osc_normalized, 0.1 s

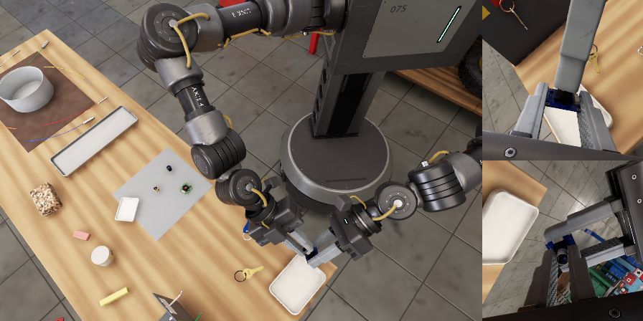R 607 -319 140, 45 63 -64, -23 77 60, 13. L 621 -300 121, 38 -78 -50, -81 -2 -59, 31. Camera 759 -419 819, -49 -4 -87, 4 100 -6

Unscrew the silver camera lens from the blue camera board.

[0.000, 0.000, 0.000, -0.146, -0.213, 0.212, 0.83, 0.000, 0.000, 0.000, 0.000, 0.000, 0.000, 0.61]
